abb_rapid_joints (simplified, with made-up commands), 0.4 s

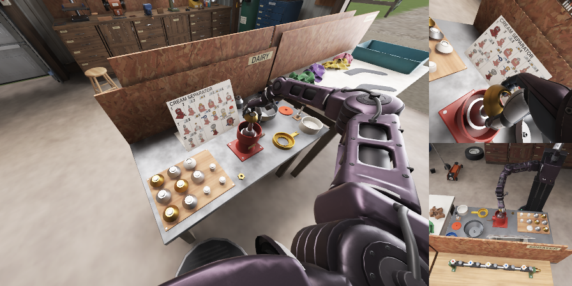R joints 95 59 -111 67 118 -47 -34, 573 -359 231, -7 -4 -100, 85 52 -8, 57, tips 12 5 105, 20 77 105, 5 72 104, -8 35 48, -18 34 43. Torso joints 694. Base. Head -18 50. Camera 125 -27 681, 61 -20 -77, -31 -95 0
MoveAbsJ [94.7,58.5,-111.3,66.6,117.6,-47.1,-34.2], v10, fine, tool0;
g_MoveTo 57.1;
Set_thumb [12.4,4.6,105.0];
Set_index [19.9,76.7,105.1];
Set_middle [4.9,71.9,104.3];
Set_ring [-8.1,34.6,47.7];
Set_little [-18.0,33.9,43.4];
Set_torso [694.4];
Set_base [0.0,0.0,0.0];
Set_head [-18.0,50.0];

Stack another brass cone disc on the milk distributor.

MoveAbsJ [92.0,56.8,-110.1,61.5,118.8,-46.7,-36.5], v60, fine, tool0;
g_MoveTo 42.1;
Set_thumb [13.4,15.6,105.2];
Set_index [19.2,69.5,105.7];
Set_middle [4.9,71.3,104.2];
Set_ring [-8.1,34.7,47.5];
Set_little [-17.8,33.9,43.5];
